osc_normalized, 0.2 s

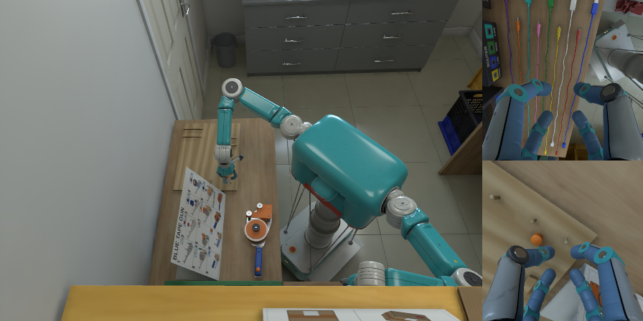R 335 -408 71, -1 0 -100, 81 58 0, 30, tips 0 -22 123, 22 0 123, 0 21 123, -21 0 123. L 380 341 296, 0 0 -100, 19 -98 0, 40, tips 0 27 123, 27 0 123, 0 -27 123, -27 0 123. Camera 773 310 1476, -33 -44 -83, -75 66 -5

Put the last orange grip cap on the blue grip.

[-0.072, -0.155, -0.068, 0.004, -0.002, 0.036, 0.52, 0.000, 0.000, 0.000, 0.000, 0.000, 0.000, 0.000, 0.000, 0.000, 0.000, 0.000, 0.000, 0.000, 0.000, 0.000, 0.000, 0.000, 0.000, 0.37, 0.000, 0.000, 0.000, 0.000, 0.000, 0.000, 0.000, 0.000, 0.000, 0.000, 0.000, 0.000]
